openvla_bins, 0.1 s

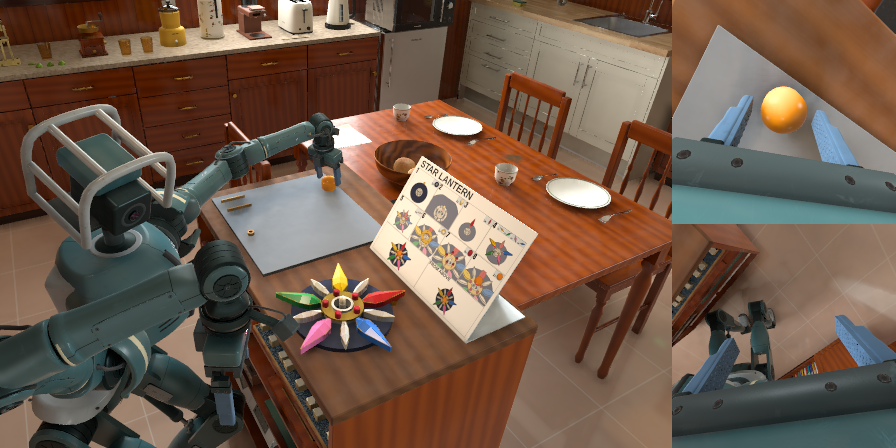R -149 233 788, -3 83 55, -1 55 -83, 110. L -24 -154 1796, 11 72 68, 77 37 -51, 68. Base. Camera 911, 2 -83 -55

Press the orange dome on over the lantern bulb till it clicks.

128 128 128 128 128 128 255 128 129 129 128 128 128 158 128 128 128
